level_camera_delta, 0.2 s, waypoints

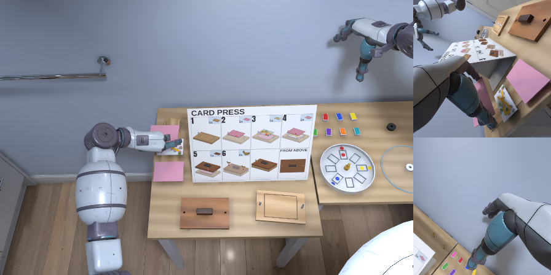R 387 775 713, -10 99 12, -25 -14 96, 119, tips 21 -14 152, 30 130 154, 6 130 155. L -205 1074 609, 20 82 53, -98 16 12, 74, tips 22 8 153, 21 -118 155, 9 -54 79. Base. Camera 1991, -4 87 50, 100 4 0

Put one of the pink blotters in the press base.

R501501500500500500500t500500500i500500500m500500500 L515487445510505489485t499490502i500510501m500499500 B500500500
